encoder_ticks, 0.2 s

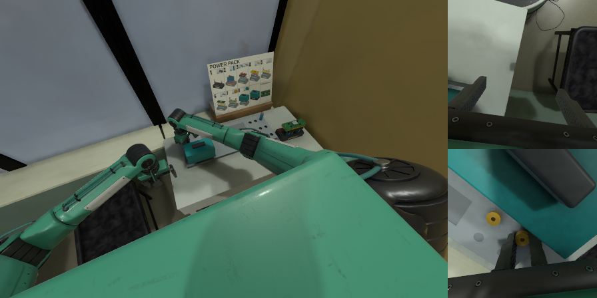R joints 48 6 -55 61 40 -90 -7, 663 -40 787, 0 -1 -100, -74 67 0, 19. L joints 43 34 -68 110 52 -96 67, 473 124 845, 0 0 -100, 0 100 0, 110. Torso joints 716. Base. Camera 121 -28 1494, 50 -23 -83, -41 -91 0
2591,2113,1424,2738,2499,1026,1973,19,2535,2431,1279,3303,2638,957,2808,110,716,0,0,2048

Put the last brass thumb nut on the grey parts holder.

2594,2106,1424,2711,2498,1041,1960,0,2536,2431,1279,3303,2638,957,2808,110,716,0,0,2048
